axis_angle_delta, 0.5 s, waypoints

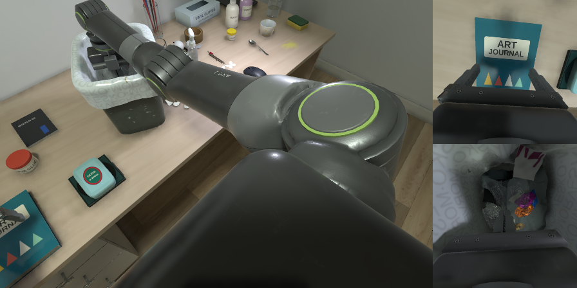R 730 -253 138, 4 2 -100, -44 -90 -3, 2. L 563 235 71, 24 0 -97, 0 -100 0, 110. Camera 106 -52 627, 38 -40 -83, -72 -69 0

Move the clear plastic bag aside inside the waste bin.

right position: 1.0 3.0 2.8; rotation: 0.95 -0.29 -0.08 13.6; gripper: 0.0
left position: 0.0 0.0 0.0
